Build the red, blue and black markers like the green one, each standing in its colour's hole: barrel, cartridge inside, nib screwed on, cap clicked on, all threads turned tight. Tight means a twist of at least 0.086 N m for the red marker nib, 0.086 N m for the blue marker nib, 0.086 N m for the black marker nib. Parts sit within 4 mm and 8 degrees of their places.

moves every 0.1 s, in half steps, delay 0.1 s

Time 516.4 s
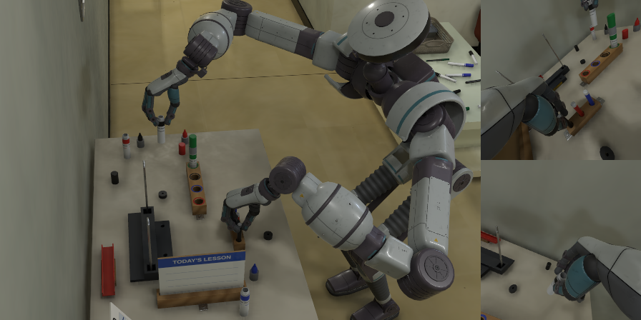C538 R454791671497598478402493483015t522539654i534575654m509575655e509761800 L515821586500600500599500487001t522453654i534430655m509432655e634811533

R567500457501464498500e500494500
R563502460501464498500i500498500m500495498
R555510463499464497500
R549516467499464497500
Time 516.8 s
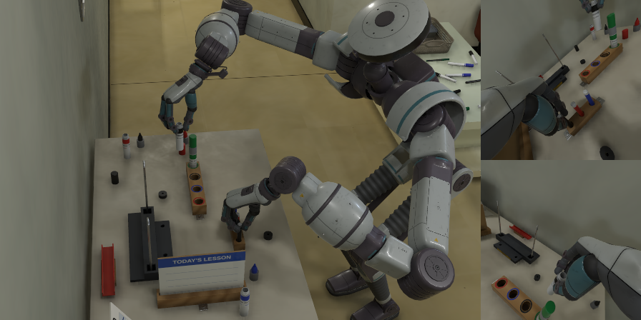C538 R468791663503598479410493457015t522539654i534575655m509575655e509761799 L515821586500600500599500487001t522453654i534430655m509432655e634811533

R543528471498464499500
R538538473498466499500
R529552478499466497500
R522564484499466497500
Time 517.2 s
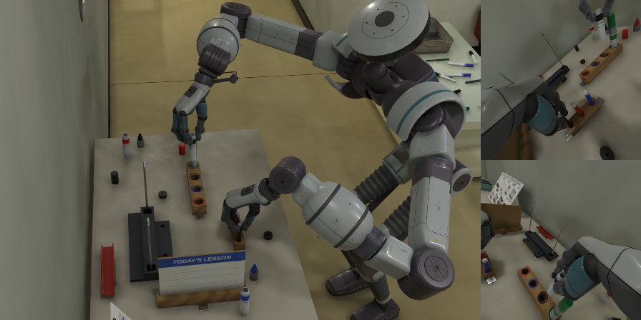C538 R477799657509598480424494435015t522539654i534575655m509575655e508766799 L515821586500600500599500487001t522453654i534430655m509432655e634811533

R511560490498472499500e502524505
R503548497498480499500 Le499494497
R500526500500490500500
hold
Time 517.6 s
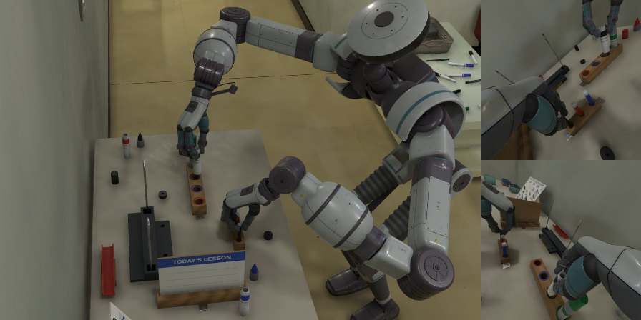C538 R479809656512598482435494424015t522539654i534575655m509575655e509770800 L515821586500600500599500488001t522453654i534430655m509432655e634810533

R501500498
hold
R498502499
R492508499
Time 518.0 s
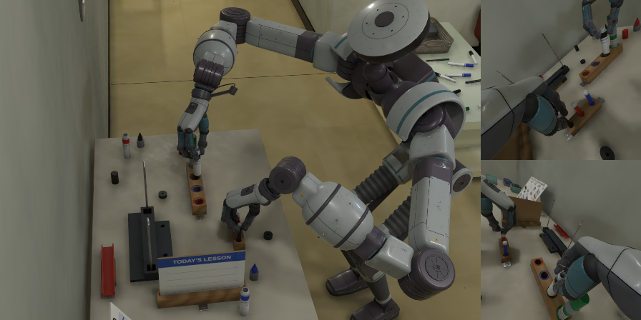C538 R479809656512598482435494424015t522539654i534575655m509575655e509770800 L515821586500600500599500487001t522453654i534430655m509432655e634810533

R486516496
R491520496
R496522498t500505498i499499499m499496498
R501530498t500502500i500499500m500499500
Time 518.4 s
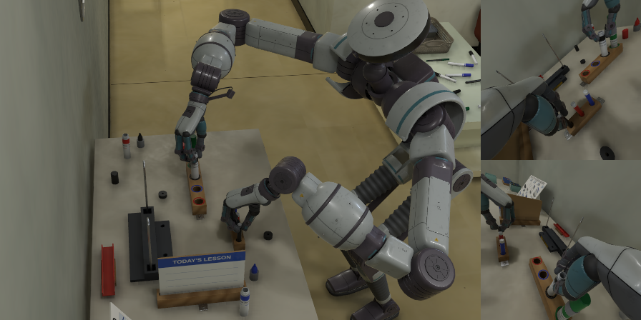C538 R477814655512598482435494424015t522539653i534575654m509575655e508771799 L515821586500600500599500487001t522453654i534430655m509432655e634810533

R503536499t500499500i500501500m500501500
R503532499
R501524498t500499500i500501500m500501500
R501512498i500502500m500501500
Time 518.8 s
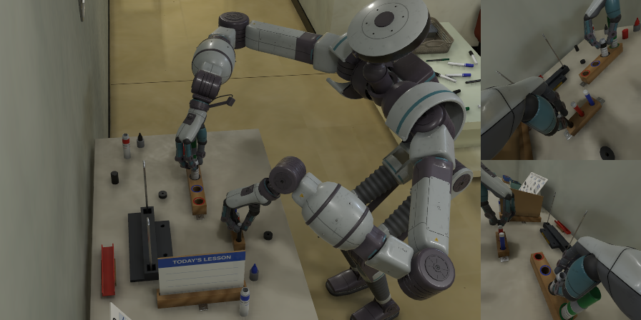C538 R477820655512598482435494424018t522537654i534576655m509576655e508774799 L515821586500600500599500487001t522453654i534430655m509432655e634810533

R500504500t500497500i500503500m500503500
Rt500493500i500507500m500507500
Rt500495500
Rt500498500
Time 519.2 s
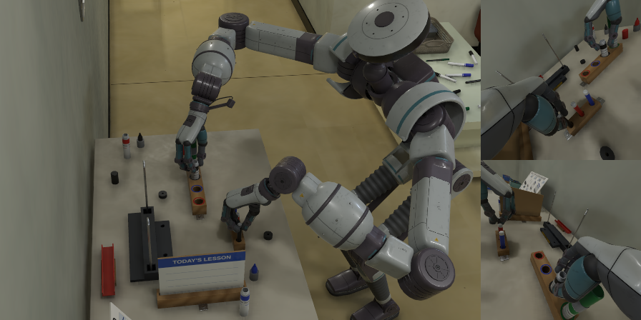C538 R478821655512598482435494424029t522532654i534582655m509582655e508775799 L515821586500600500599500487001t522453654i534430655m509432655e634810533

Rt500503499i500499500m500500499 Lt500493498m500503499
R500498500t500499499i500502500m500502499 L500486500
R500494500 L500466500
R500478500 L498444504
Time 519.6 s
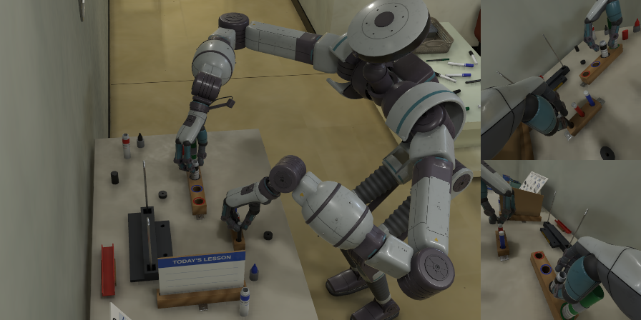C538 R477820655512598482435494424031t522532653i534584655m509584654e508775799 L515818586500600500599500487001t521453654i534430655m509432655e633809533

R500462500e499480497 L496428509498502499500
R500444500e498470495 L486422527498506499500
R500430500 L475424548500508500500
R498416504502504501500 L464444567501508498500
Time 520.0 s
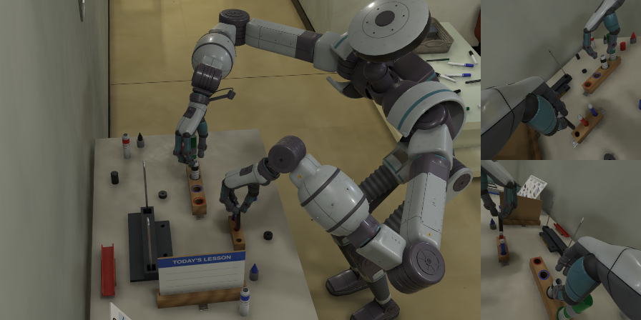C538 R478809655512598482435493424033t522531653i534585655m509585654e508769798 L512802592500600500599500484001t521453654i534430655m510432655e621803534

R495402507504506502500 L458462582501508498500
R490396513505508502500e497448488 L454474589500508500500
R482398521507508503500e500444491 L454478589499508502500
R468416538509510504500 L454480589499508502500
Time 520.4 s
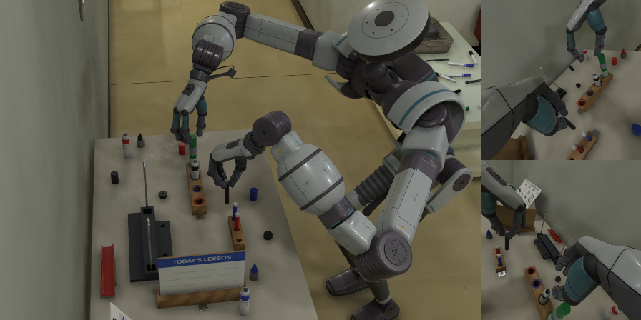C538 R474785659509599485431495428034t522531653i534585655m509585654e508759797 L501794612500600500597500477000t522448652i533433654m509434654e601801542

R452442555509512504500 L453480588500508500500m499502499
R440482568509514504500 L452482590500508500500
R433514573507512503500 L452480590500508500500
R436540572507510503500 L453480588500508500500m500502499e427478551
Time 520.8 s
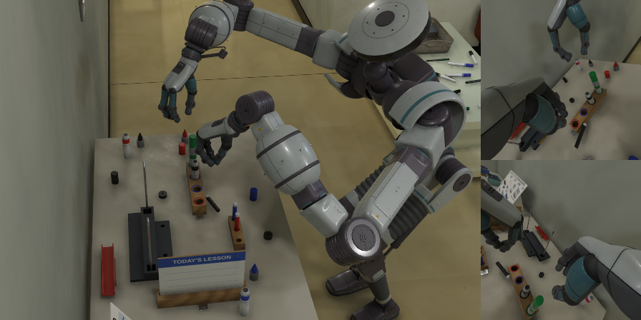C538 R461782674505599491424498435034t522531653i534585655m509585654e511757802 L491790632501600500596499471000t521448652i533433654m509434654e582798553

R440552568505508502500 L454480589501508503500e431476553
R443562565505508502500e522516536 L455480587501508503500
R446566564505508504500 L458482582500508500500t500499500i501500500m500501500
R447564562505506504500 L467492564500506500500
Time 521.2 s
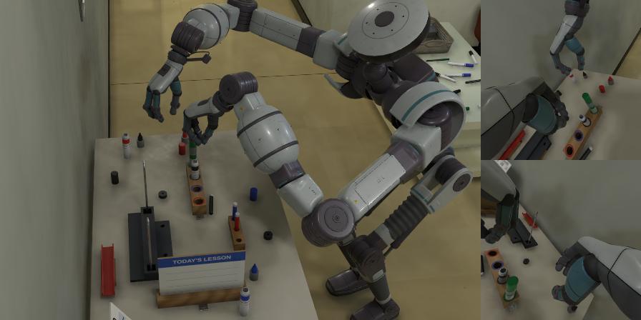C538 R450794686503600494421499439034t522531653i534585655m509585654e515762810 L482786648501600500594499466000t521448652i533433654m509435654e568792566

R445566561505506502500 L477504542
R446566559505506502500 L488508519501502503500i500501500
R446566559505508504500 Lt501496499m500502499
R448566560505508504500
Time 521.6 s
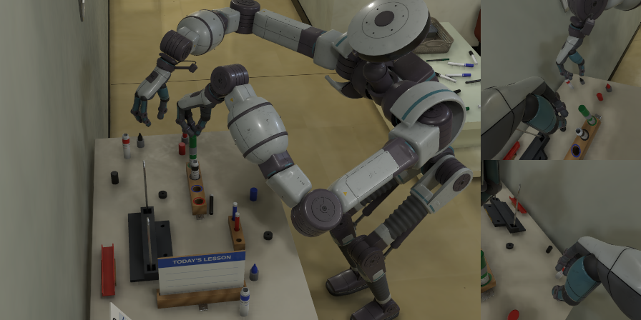C538 R438809700502600498418500442034t522531653i534585655m509585654e518767814 L479787654500600500594500465000t521448653i534433654m509435654e564793570

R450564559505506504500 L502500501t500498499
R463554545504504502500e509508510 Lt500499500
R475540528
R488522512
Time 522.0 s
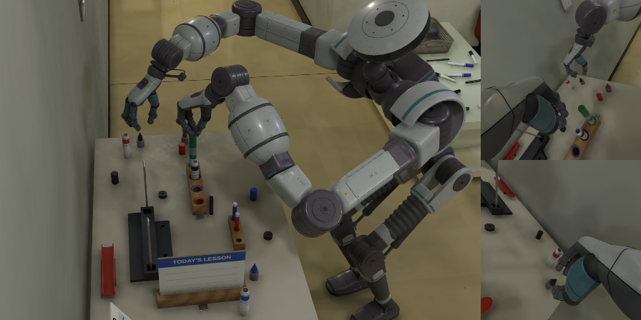C538 R430820710501600500416500445034t522531653i534585655m509585654e520770817 L479787654500600500594500465000t522448653i534433654m509435654e565793570

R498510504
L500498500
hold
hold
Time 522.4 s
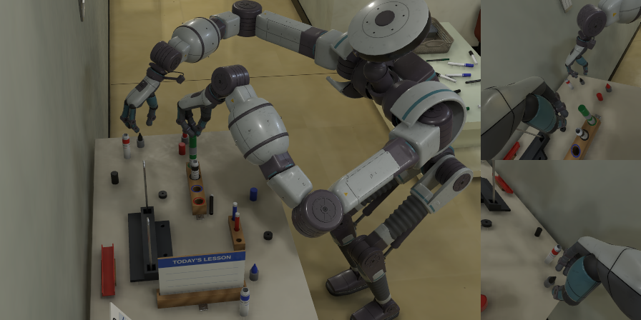C538 R429822710500600500416500445034t522531653i534585655m509585654e520770817 L479787654500600500594500465000t522448653i534433654m509435654e565793570

Lt500503501i500494502m499504498
Lt499519504i500480505m498512485
Lt498540504i496460504m498517465
Lt499549500i491455499m500509448
Lt502537498i491462495m501499457
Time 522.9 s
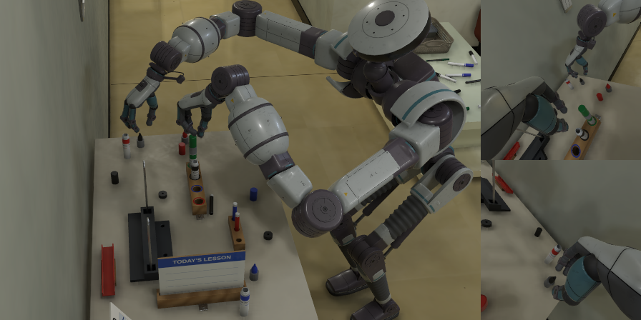C538 R429822710500600500416500445034t522531653i534585655m509585654e520770817 L479787654500600500594500465027t520475658i532404660m507451628e565793570

Lt501530495i493474494
Lt501518496i495487496
Lm501498497
hold
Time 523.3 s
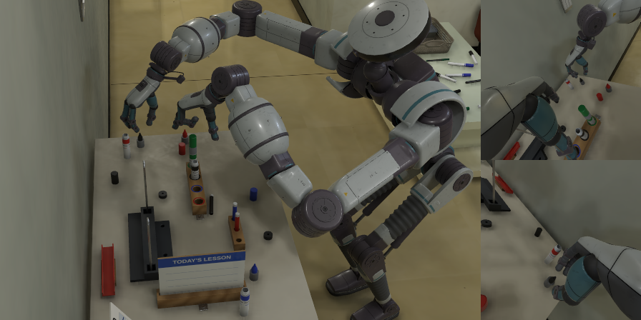C538 R429822710500600500416500445034t522531653i534585655m509585654e520770817 L479787654500600500594500465082t521511653i523371653m508447594e565793570

hold
hold
L505500493499504502500t500494502i500508502
L508502486498510504500t500491502i500509502
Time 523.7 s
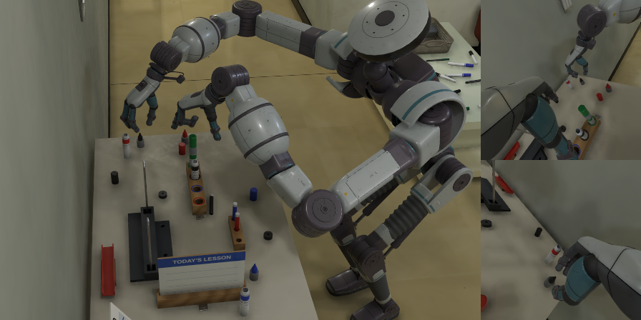C538 R429822710500600500416500445034t522531653i534585655m509585654e520770817 L479787653500600500593500463083t522513652i522373653m509445593e565793569

L511510481496520505500t500492501
L512516481495530507500t500497500i500501500
L512524481494534508500t500498501i500504501m500500499
L513528480494534508500t499500500i499500500m499500500
